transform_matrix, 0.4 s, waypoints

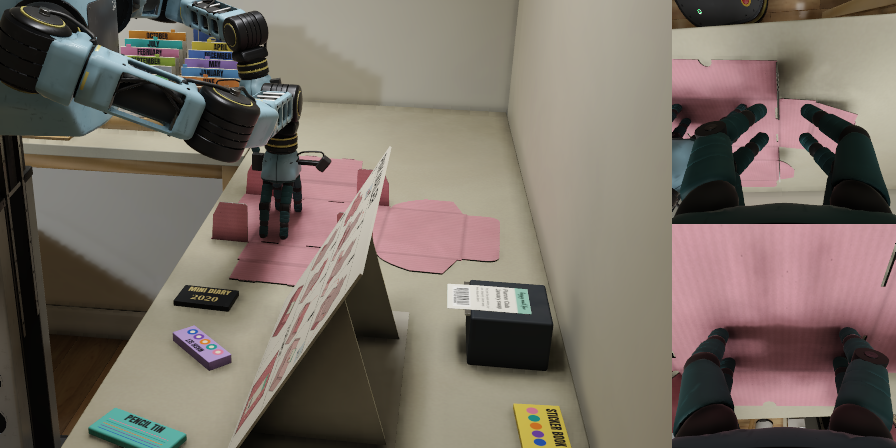R 393 107 15, 1 0 -100, -17 -98 0, 112, tips 19 -66 131, 19 66 131, -19 66 131, -19 -66 131. L 360 266 111, 19 -3 -98, 19 98 0, 34, tips 19 25 131, 19 -26 131, -19 -26 131, -19 26 131. Base. Camera 451 -1452 655, 3 92 -39, 100 -2 3
right matrix: 0.985 -0.175 0.006 0.393 -0.175 -0.985 0.000 0.107 0.006 -0.001 -1.000 0.015; gripper: 0.112; thumb: 0.019 -0.066 0.131; index: 0.019 0.066 0.131; middle: -0.019 0.066 0.131; ring: -0.019 -0.066 0.131
left matrix: -0.964 0.186 0.189 0.360 0.183 0.983 -0.032 0.266 -0.191 0.004 -0.982 0.111; gripper: 0.034; thumb: 0.019 0.025 0.131; index: 0.019 -0.026 0.131; middle: -0.019 -0.026 0.131; ring: -0.019 0.026 0.131
base: 0.000 0.000 0.000

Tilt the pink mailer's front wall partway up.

right matrix: 0.985 -0.175 0.004 0.394 -0.175 -0.985 -0.001 0.106 0.004 0.001 -1.000 0.007; gripper: 0.101; thumb: 0.019 -0.064 0.131; index: 0.019 0.062 0.133; middle: -0.019 0.060 0.133; ring: -0.019 -0.060 0.134
left matrix: -0.961 0.186 0.204 0.374 0.182 0.983 -0.038 0.253 -0.208 0.001 -0.978 0.070; gripper: 0.032; thumb: 0.019 0.024 0.131; index: 0.019 -0.025 0.131; middle: -0.019 -0.025 0.131; ring: -0.019 0.024 0.131
